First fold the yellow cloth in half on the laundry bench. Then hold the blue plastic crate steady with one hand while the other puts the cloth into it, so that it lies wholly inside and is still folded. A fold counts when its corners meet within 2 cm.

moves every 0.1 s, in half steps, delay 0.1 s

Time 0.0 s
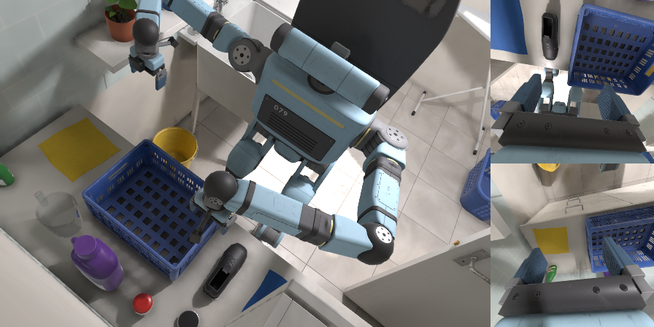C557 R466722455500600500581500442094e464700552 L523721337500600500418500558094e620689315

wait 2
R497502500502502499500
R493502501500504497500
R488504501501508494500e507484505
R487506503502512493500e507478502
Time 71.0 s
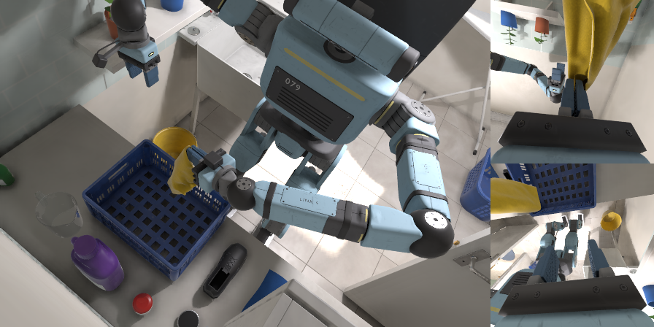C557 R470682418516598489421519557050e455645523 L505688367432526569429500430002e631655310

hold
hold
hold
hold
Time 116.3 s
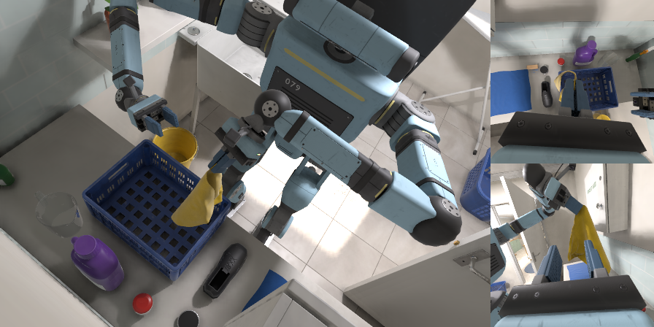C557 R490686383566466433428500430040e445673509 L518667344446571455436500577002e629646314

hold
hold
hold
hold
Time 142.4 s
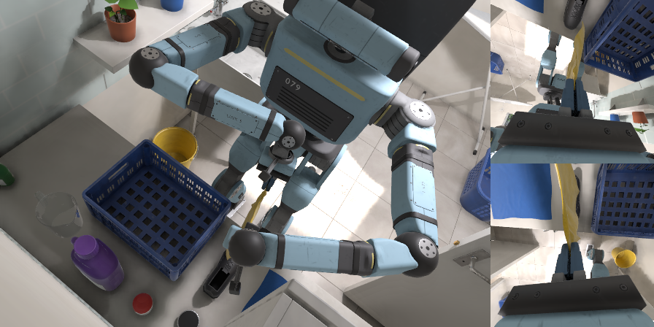C557 R564717360490593466408504538002e474670416 L547716319516591538407500538002e638677305

R577564468503500495500 L575560466
R576568471503502495500 L572566469
R573572470502502493500 L569568469
R569572471502500493500 L566568471497502500500
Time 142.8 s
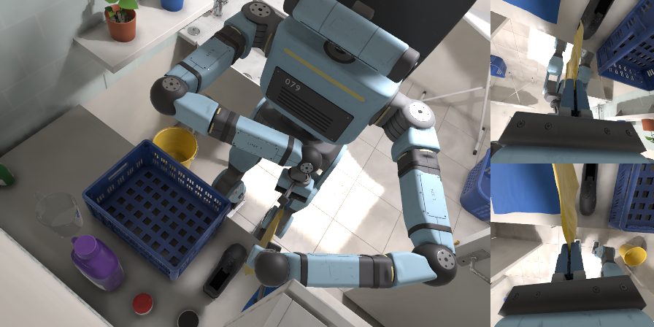C557 R581731353493595469408506539002e488680403 L563730312516591537408500539002e654684302

R564570475502500496500 L563568473
R558564477502500496500 L557564476e551516501
R554560478502500496500 L551558478
R544554481502500496500e543528484 L542548479
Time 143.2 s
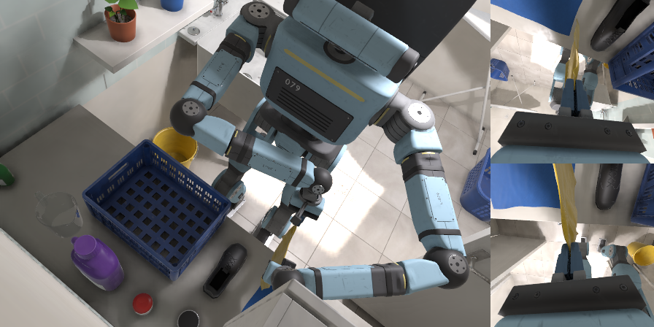C557 R595747347496596471408508539002e502691396 L577745307516592536408500539002e667689302

R539546485 L538544483
R533538487500500497500 L533538487
R527534489 L527532489498502501500
R523528490500502497500 L523528490
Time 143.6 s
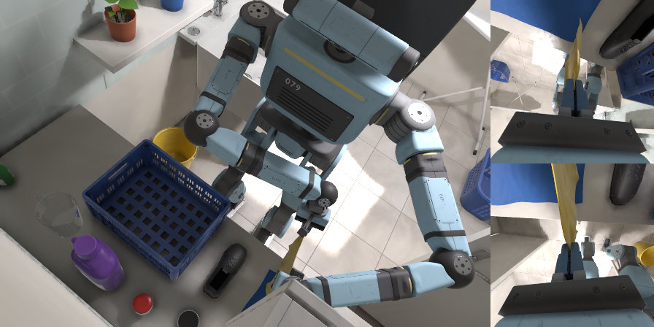C557 R604757344498596472408509539002e511697393 L585754303516592536408500540002e674692303

R519522492 L518522491
R512514496502500499500 L511512494
hold
hold
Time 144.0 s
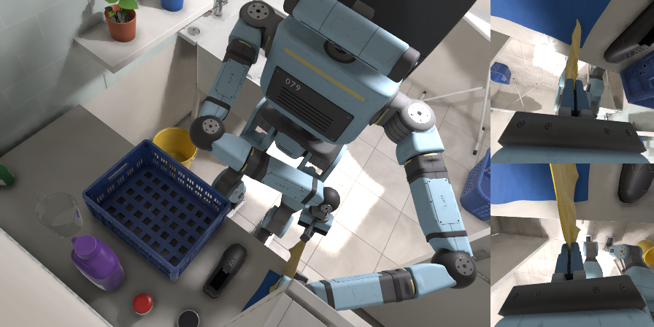C557 R607761342499596473409510540002e516700392 L589758302516592536408500540002e677694304

R498498501 L498500501
hold
hold
hold
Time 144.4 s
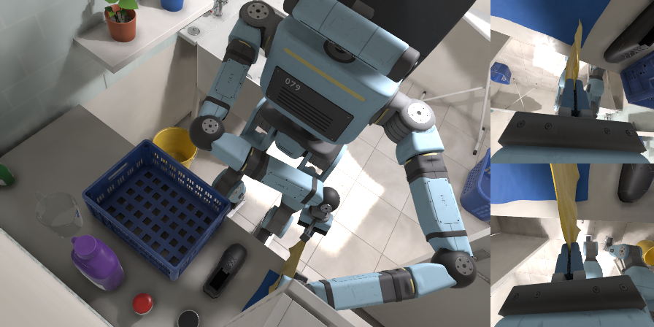C557 R607761343499596473409510540002e516700392 L589758302516592535408500540002e677694304

hold
hold
hold
hold
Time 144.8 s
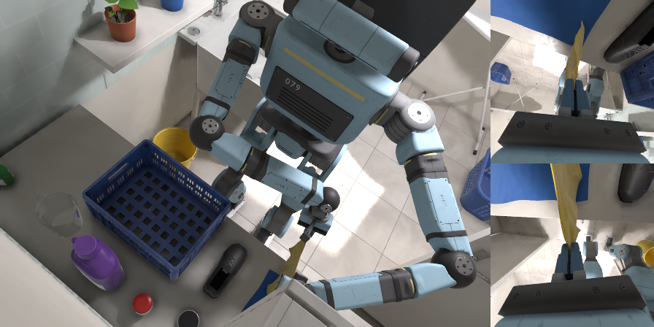C557 R607761343499596473409510540002e516700392 L589758302516592536408500540002e677694304

hold
hold
hold
hold
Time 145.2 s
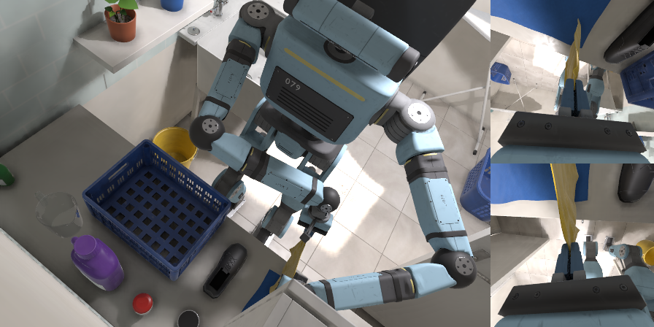C557 R607761343499596473409510540002e516700392 L589758302516592536408500540002e677694304

hold
hold
hold
hold
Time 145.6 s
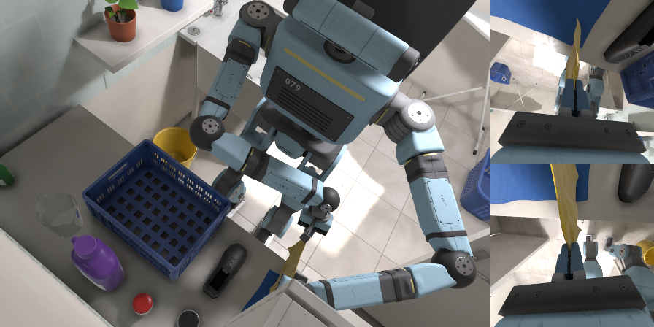C557 R607761343499596473409510540002e516700392 L589758302516592536408500540002e677694304

hold
hold
hold
hold
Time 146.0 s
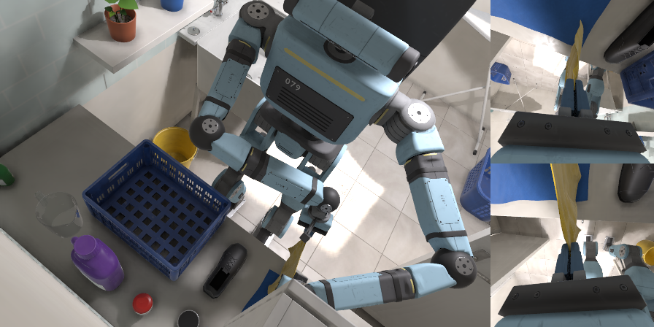C557 R607761343499596473409510540002e516700392 L589758302516592536408500540002e677694304

hold
hold
hold
R492506503 L492506503
R483516508 L482514506
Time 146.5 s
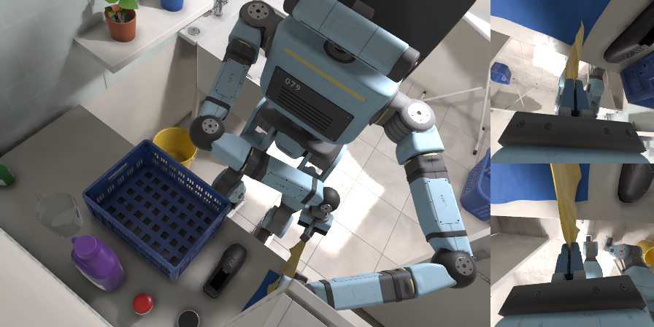C557 R607761343499596473409510540002e516700392 L588758302516592536408500540002e677694304

R471526512 L471526512
R464532516 L464534516
R459540519501500502500 L458540518
R453546521502500503500 L455544520
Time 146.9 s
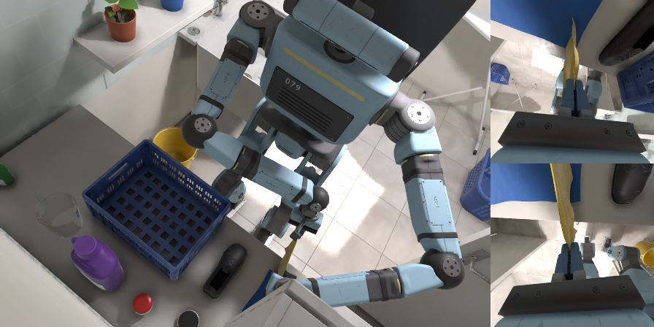C557 R600767346499596473409510540002e510702394 L582764305516592536409500540002e671697304

R449548522502500503500 L452548523
R449548522501500504500 L449548522
R449548522501500504500 L449548522
R450548524502500503500 L452548523
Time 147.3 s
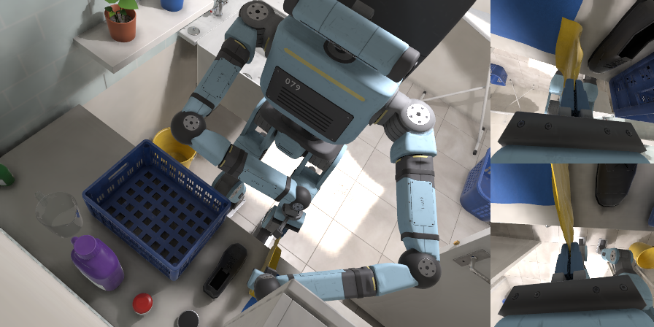C557 R589778350496596474408507539002e503706399 L570775310516592536409500540002e660703305

R453546521504500505500 L455548520
R460544516502500506500 L460544516
R467542516 L468540515
R474536513502500503500 L476534511
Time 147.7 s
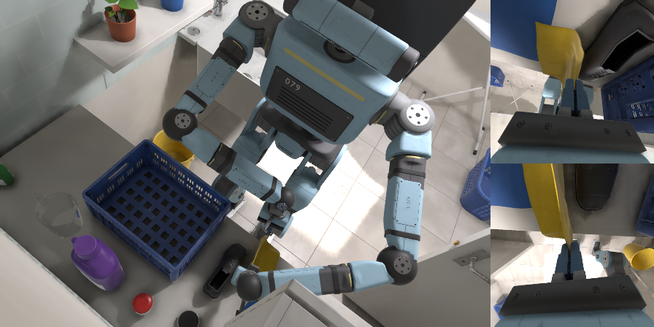C557 R579788355493597475408503539002e496710404 L561786314516592536409500540002e649710308

R482528509502500506500 L483528508
R491520505 L492520503
R497510500501502502500 L497510502
hold
